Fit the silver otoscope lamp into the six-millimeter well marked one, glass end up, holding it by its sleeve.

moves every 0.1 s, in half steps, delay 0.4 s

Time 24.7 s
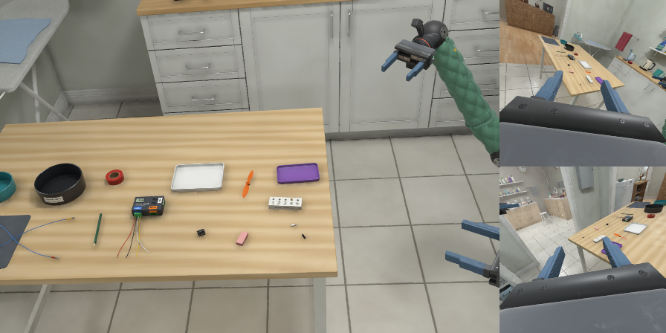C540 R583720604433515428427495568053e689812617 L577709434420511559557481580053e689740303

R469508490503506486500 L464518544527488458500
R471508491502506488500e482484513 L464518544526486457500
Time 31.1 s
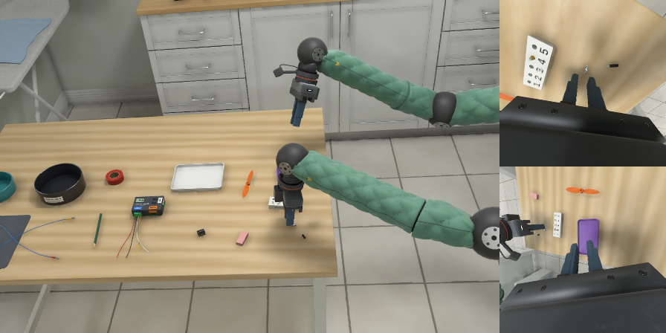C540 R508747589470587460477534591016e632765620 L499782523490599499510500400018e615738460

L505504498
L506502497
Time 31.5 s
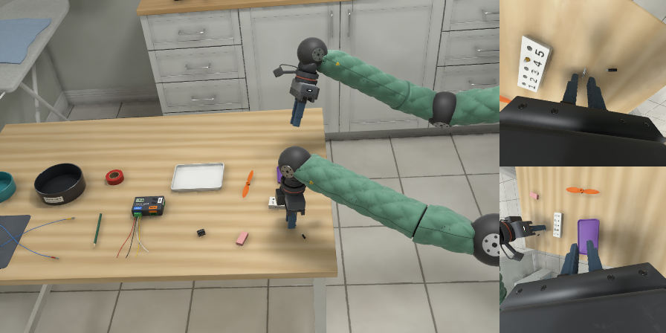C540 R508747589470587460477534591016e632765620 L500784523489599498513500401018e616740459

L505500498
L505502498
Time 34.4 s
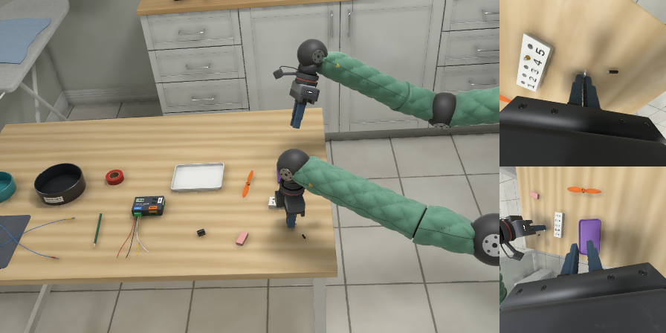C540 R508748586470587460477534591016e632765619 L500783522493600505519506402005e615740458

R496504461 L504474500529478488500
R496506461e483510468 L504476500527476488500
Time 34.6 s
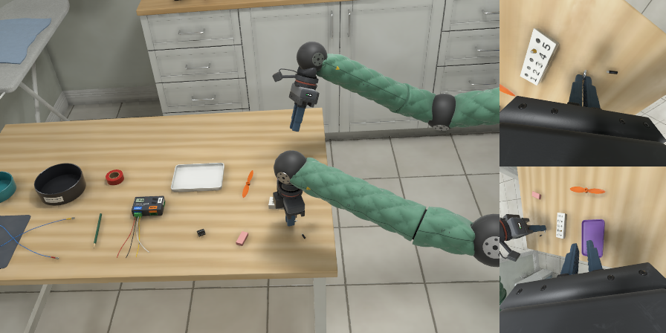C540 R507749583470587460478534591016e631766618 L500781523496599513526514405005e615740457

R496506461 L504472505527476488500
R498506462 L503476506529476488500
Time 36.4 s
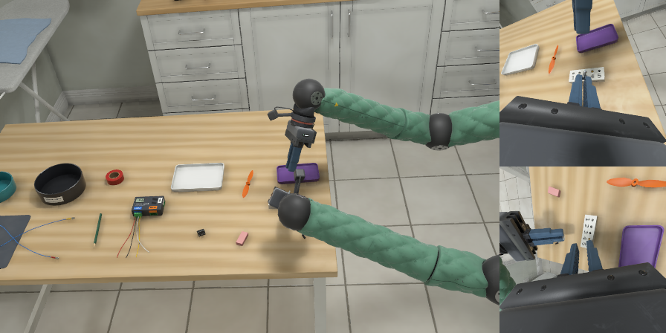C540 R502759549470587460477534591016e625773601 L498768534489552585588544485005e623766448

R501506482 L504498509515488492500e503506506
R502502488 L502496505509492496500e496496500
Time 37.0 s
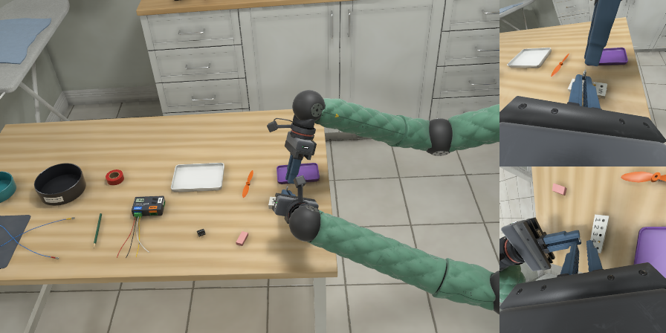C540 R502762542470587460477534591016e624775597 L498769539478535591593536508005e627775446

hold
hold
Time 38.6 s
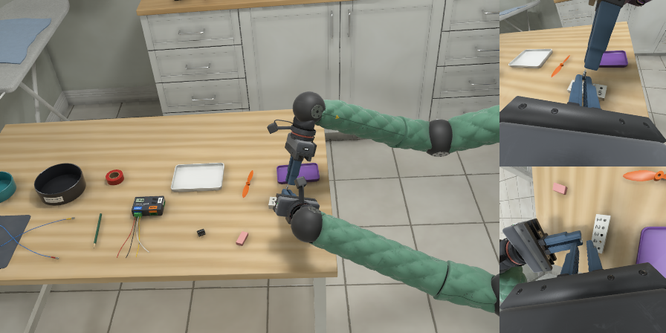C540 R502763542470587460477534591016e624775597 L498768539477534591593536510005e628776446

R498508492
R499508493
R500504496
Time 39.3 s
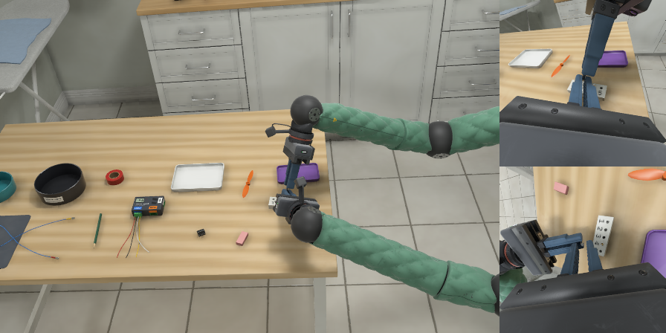C540 R500765540471586457476537590016e624776596 L498768539477534591593536510005e628776446

R503496499500500500491
Re494502485
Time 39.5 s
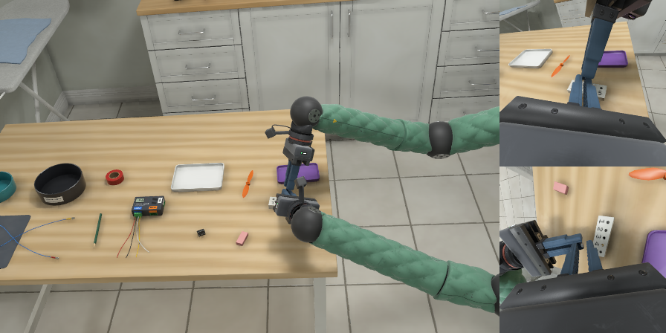C540 R500766540471586457476537590016e624776596 L498768539477534591593536510005e628776446

hold
R502496496500500500497
hold
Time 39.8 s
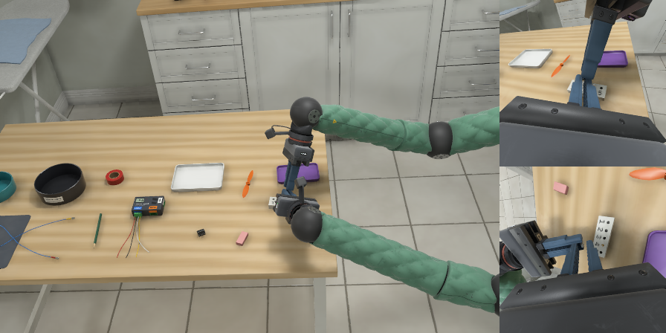C540 R500766540471586457476537590016e624776596 L498768539477534591593536510005e628776446

hold
R503496499500500500509
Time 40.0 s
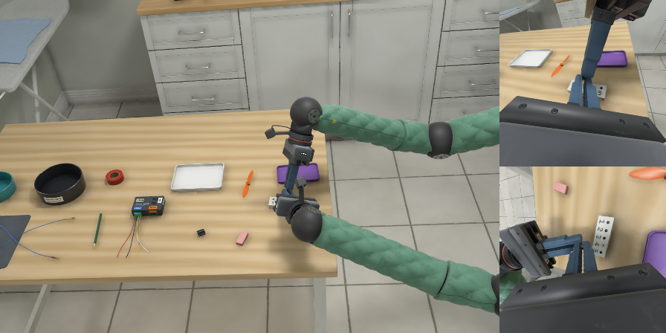C540 R500766540471586457476537590005e624776595 L498768539477534591593536510005e628776446

hold
hold
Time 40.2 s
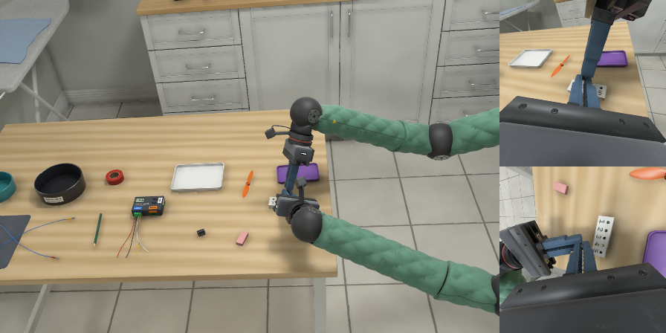C540 R500766540472586457476537590004e623776595 L498768539477534591593536510005e628776446

hold
hold
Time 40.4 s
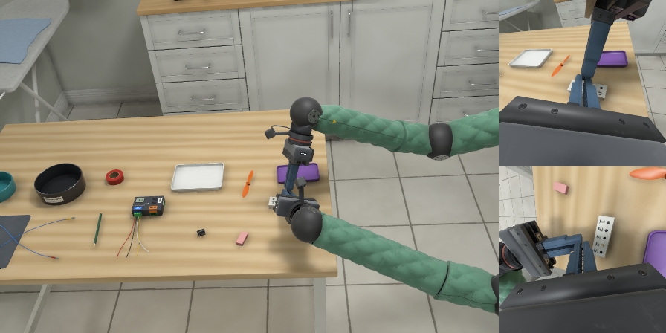C540 R500766540472586457476537590004e623776595 L498768539477534591593536510005e628776446

L503496499500500500515
hold
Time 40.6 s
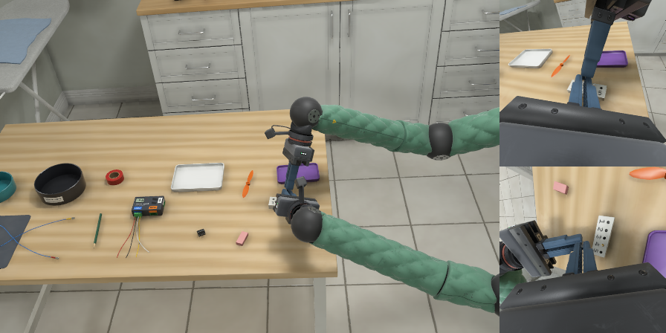C540 R500766540472586457476537590005e623776595 L498768539477534591593536510005e628776446

hold
hold
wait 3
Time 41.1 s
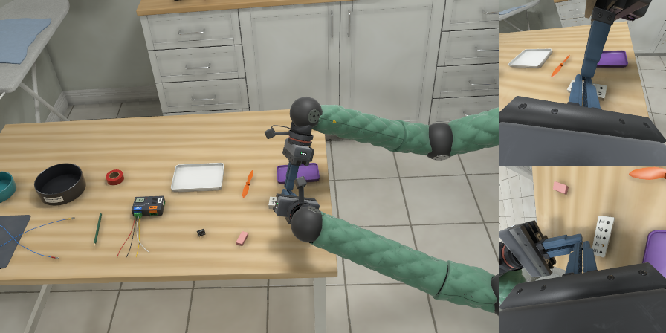C540 R500766540472586457477537590005e623776595 L498768539477534591593536510019e628776446

hold
L506492485
R501496498502500501500 L508490473
R496496503505500498500 L513488459497500501500e495498472
R489494508511500492500 L517484452494500499500
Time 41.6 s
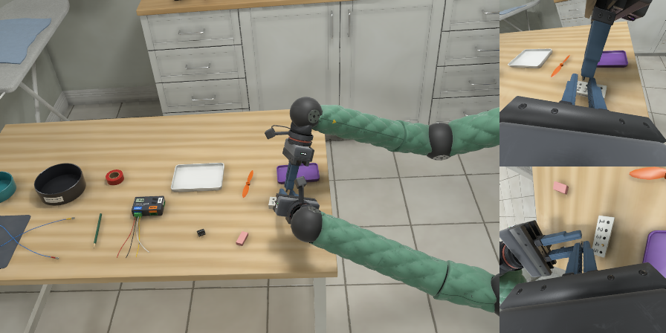C540 R500766540472586457476537590005e623776595 L498768539477534591593536510020e628776446

R483496514517500489500 L521484445489500496500
R480500516524500486500 L523484449482500495500
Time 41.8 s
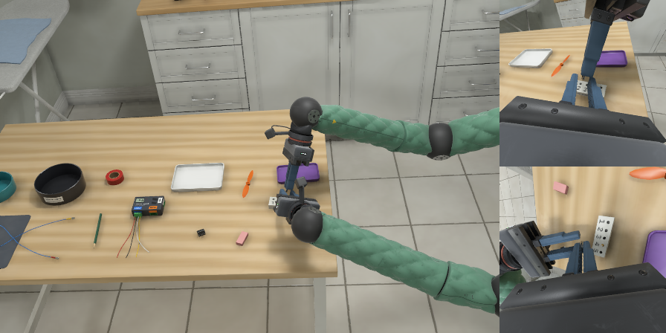C540 R500766540472586458476537590005e623776595 L499768536477534591593536510020e628777445

R475502521526500485500 L526484448478500495500
R475504521527500483500 L530480448478500495500
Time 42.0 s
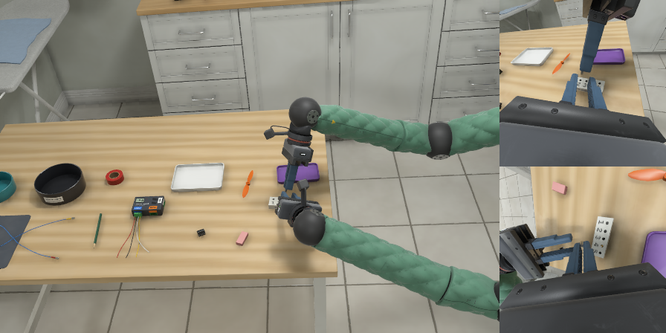C540 R499766541474588460477534591005e622774594 L500767531477536590593536509020e629778440

R477514517527500483500 L533482452479500493500
R482518513527500483500e459442466 L534480455479500493500
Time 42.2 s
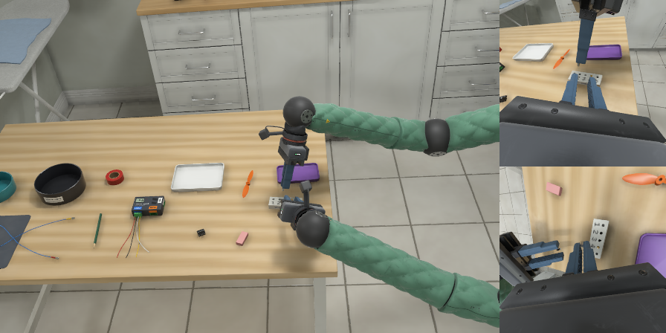C540 R497766542478592467479528594005e618769593 L502766526478542588593535507020e629779436

R488520509525500484500e464442474 L534482459480502496500
R491520509524500486500e470450472 L532482463481502497500
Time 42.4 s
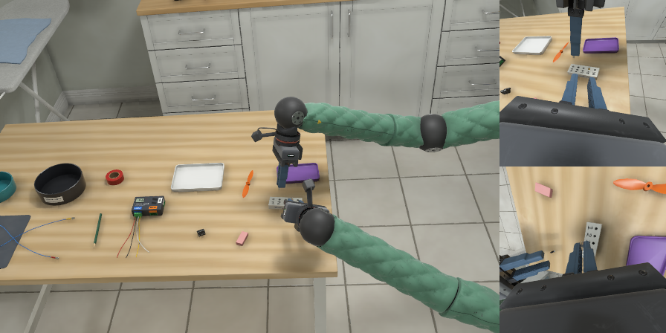C540 R494767545484596476480520596005e614763592 L505764521478549584594534504020e628779431

R495518504517500489500e475462470 L529484472486502497500
R498514499514500492500e481472472 L522486480489500496500
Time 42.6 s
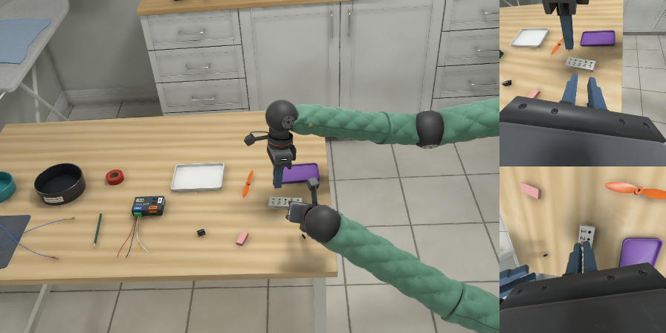C540 R491770546491599486481512597005e611758589 L508762517479556580595532502020e628779426

R500506500e486476483 L515490485493500496500
R503506499e490484490 L509492491496500498500
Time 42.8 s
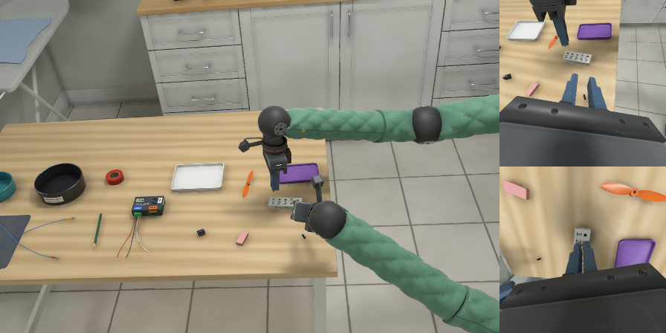C540 R490772548496600494482505598005e608752588 L511761513480561576595531500020e627779422

hold
L505496498
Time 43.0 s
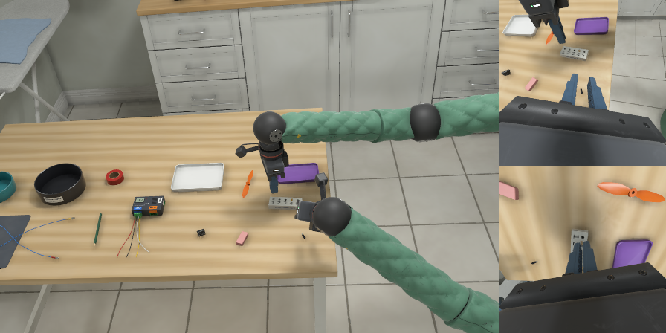C540 R489774548500600499482501598005e607750587 L514760510481565574596530498020e627778420

L504498497
hold
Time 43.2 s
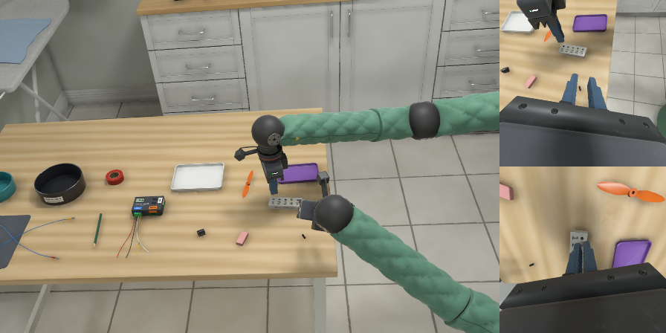C540 R489775548500600500482500598005e607748588 L514760510482566573596529498020e627778420

R504496497
hold
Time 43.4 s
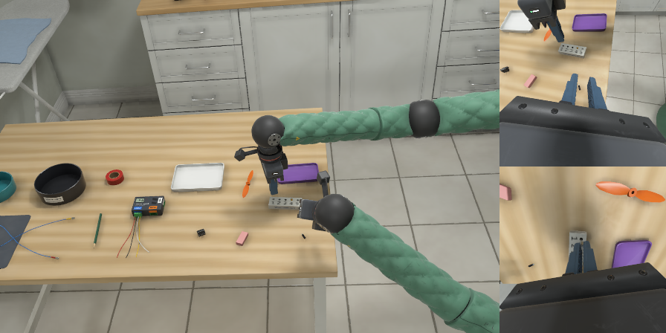C540 R489775548500600500482500598005e607748588 L515759510482566573596529498020e627778419

hold
hold
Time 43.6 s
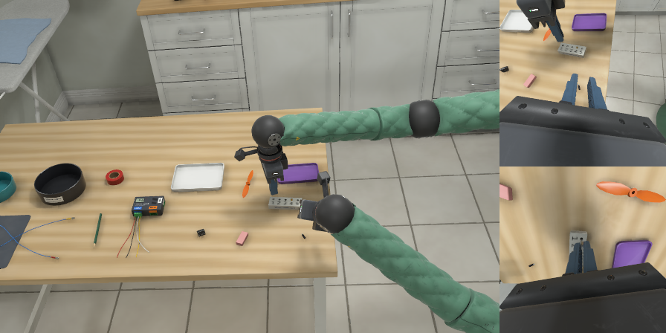C540 R489775548500600500482500598005e607748588 L515760509482566573596529498020e627778419

R502496496
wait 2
R503496499
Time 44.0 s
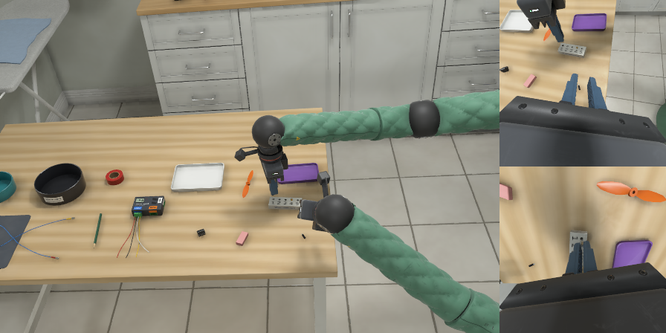C540 R490776548500600500482500598005e607749588 L515760509482566573596529498020e627778419

hold
R503498499
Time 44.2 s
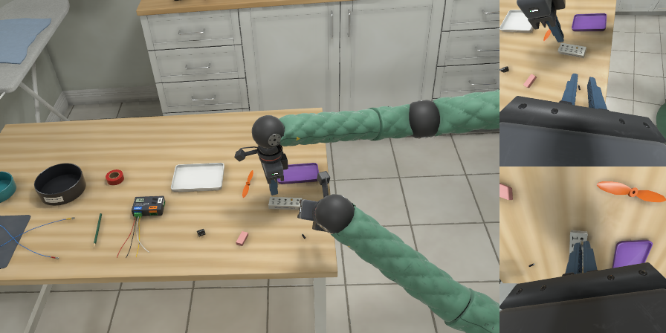C540 R489776548500600500482500598005e607748588 L515760509482566573596529498020e627778419

R504502497
R504508497
R502510496
R501506498
R503502499
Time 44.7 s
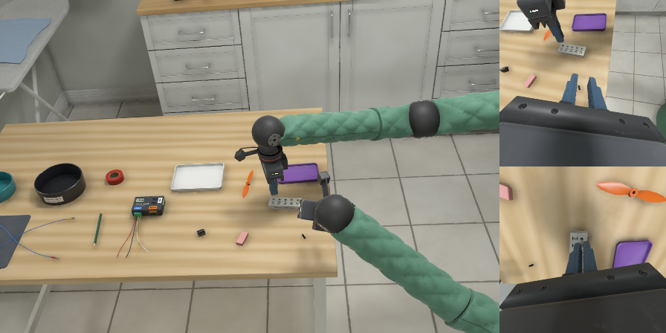C540 R489776548500600500482500598005e607749588 L515760509482566573596529498020e627778419

R503500499
hold
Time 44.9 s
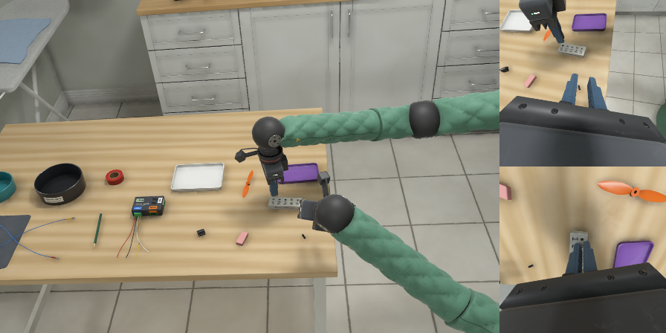C540 R489777547500600500482500598005e607749588 L515760509482566573596529498020e627778419

R504496497
hold
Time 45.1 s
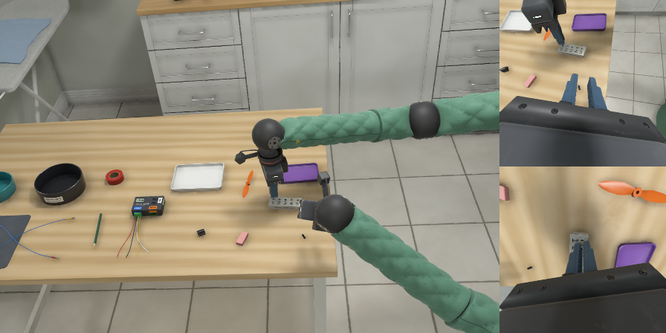C540 R489778547500600500482500598005e607749588 L515760509482566573596529498020e627778419

hold
R503498499
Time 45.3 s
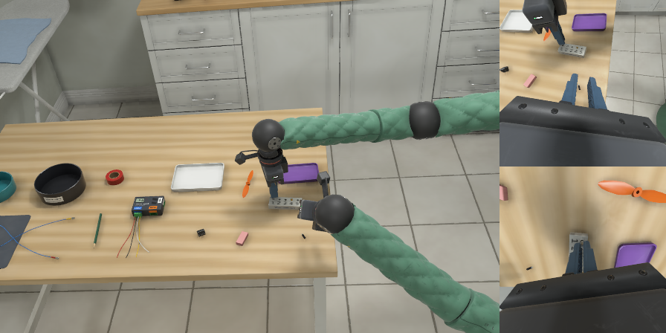C540 R489779548500600500482500598005e607750588 L515760509482566573596529498020e627778419

R503502499
R503506499
R504508497
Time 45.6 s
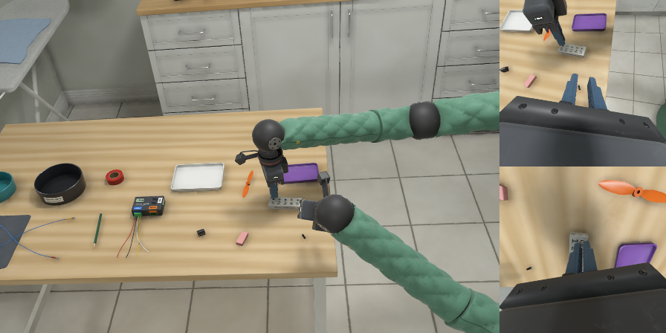C540 R489779547500600500482500598005e607750588 L515760509482566573596529498020e627778419

R504508497
R501506498
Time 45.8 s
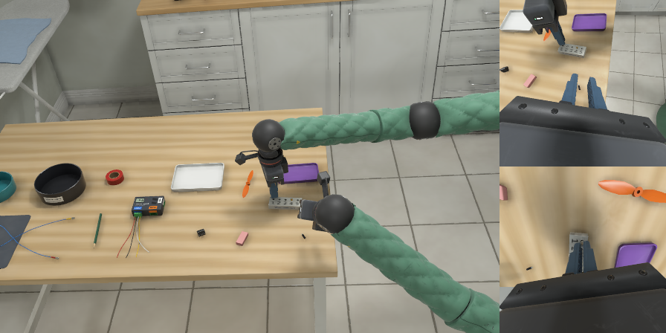C540 R489779548500600500482500598005e607750588 L515760509482566573596529498020e627778419

R501502498
R504500497
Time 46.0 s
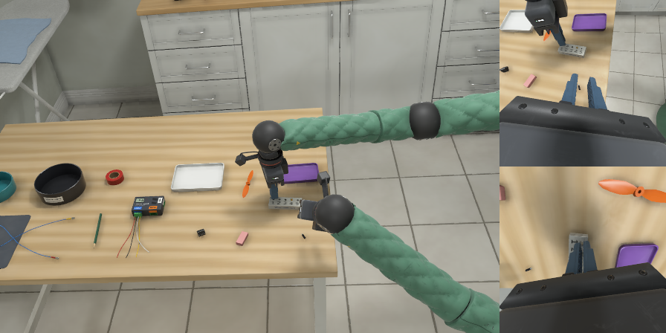C540 R489780548500600500482500598005e607750588 L515760509482566573596529498020e627778419

R504500497
R503500499
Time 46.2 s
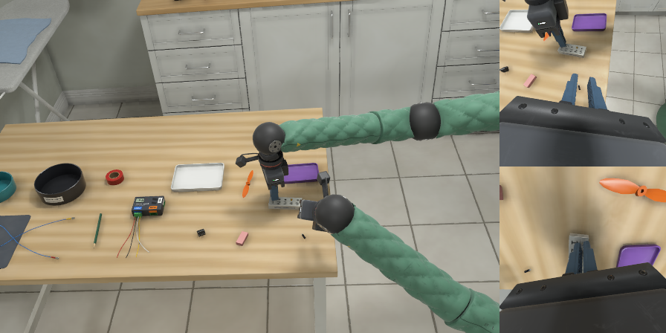C540 R489781548500600500482500598005e607751588 L515760509482566573596529498020e627778419

hold
hold
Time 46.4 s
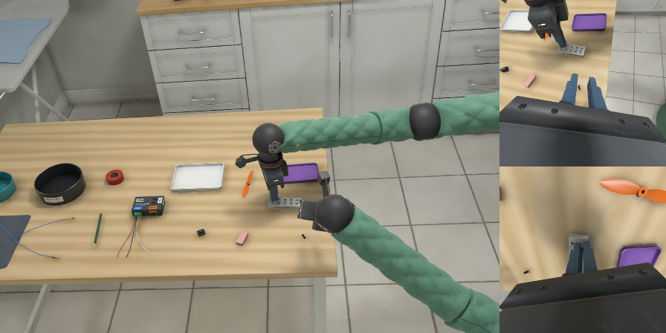C540 R489782547500600500482500598005e607751588 L515760509482566573596529498020e627778419

R503500499500500500510
R503500499500500500509
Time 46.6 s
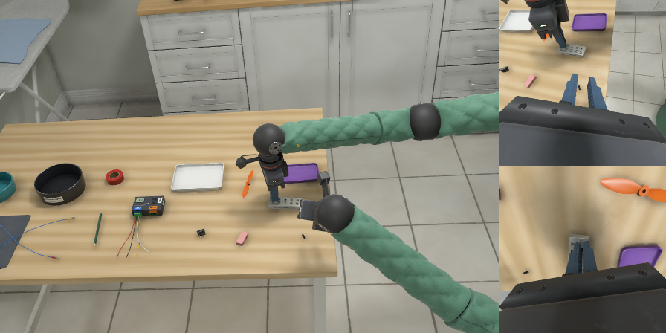C540 R489782547500600500482500598005e608751588 L515759509482566573596529498020e627778419

hold
hold
R503490499
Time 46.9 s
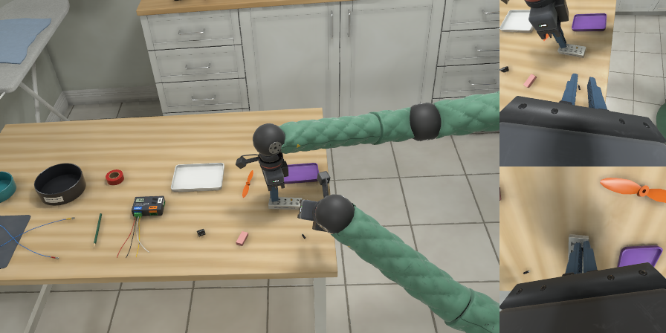C540 R489782547500600500482500598005e608751588 L515760509482566573596529498020e627778420

R504478497
R504462497501500507500
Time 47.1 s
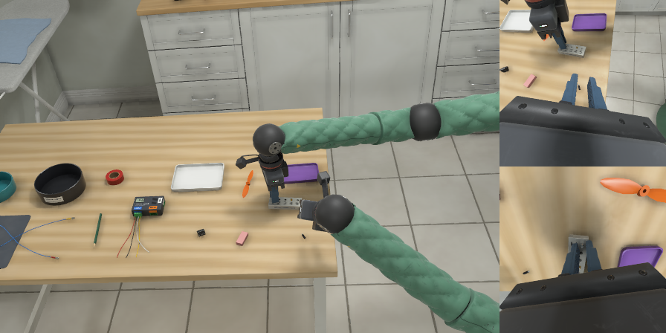C540 R489782548500600500482500598014e608751588 L515760509482566573596529498020e627778420

R506450497502500517500
R513442500501500528500
R521436500500500534500
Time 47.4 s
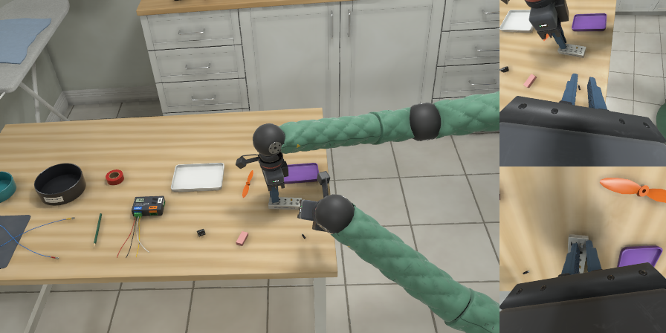C540 R489781548500600500482500598014e607751588 L514760509482566573596529498020e627778420

R525438500500500534500e528522540
R529446497501500532500
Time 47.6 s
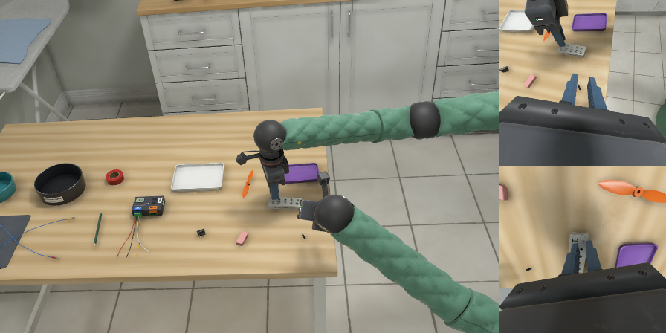C540 R490777547495600501482498598014e608750591 L514760509482566573596529498020e627778420

R529460497499500527500
R527472496500500521500
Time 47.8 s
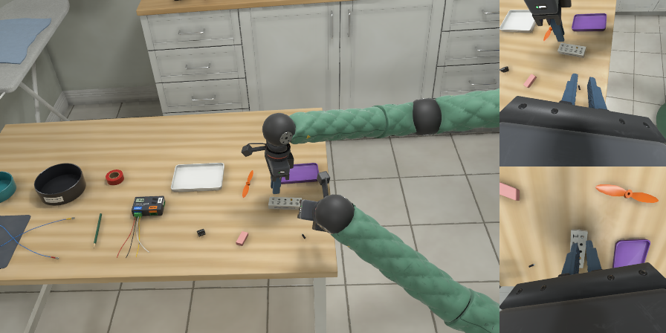C540 R492770548483599501482496598014e612752598 L515759509482566573596529498020e627778419

R520482497500500513500
R513492498
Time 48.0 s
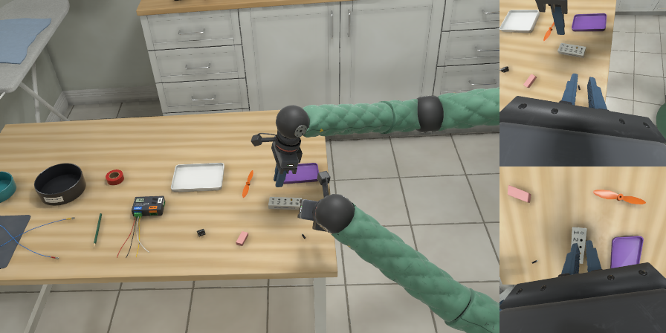C540 R494765547471596501483494598014e616754603 L515759509482566573596529498020e627778419

L502496496
hold
